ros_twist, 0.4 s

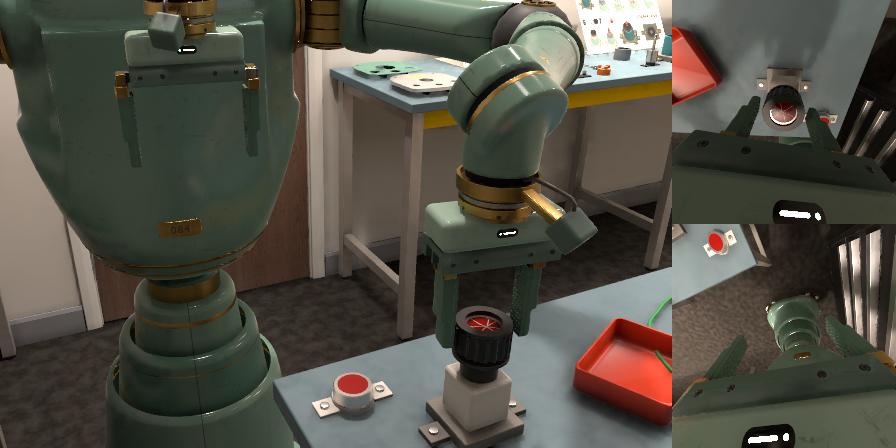R 348 19 239, 0 0 -100, 0 -100 0, 110. L 573 251 115, 0 0 -100, -3 -100 0, 64. Camera 1022 -23 453, -87 26 -42, 28 96 0

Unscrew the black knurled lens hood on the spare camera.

right_twist: {linear: {x: 0.000, y: 0.000, z: 0.000}, angular: {x: 0.00, y: 0.00, z: 0.00}}
right_gripper: {position: 0.110}
left_twist: {linear: {x: 0.000, y: -0.001, z: -0.001}, angular: {x: 0.00, y: 0.01, z: -2.06}}
left_gripper: {position: 0.064}
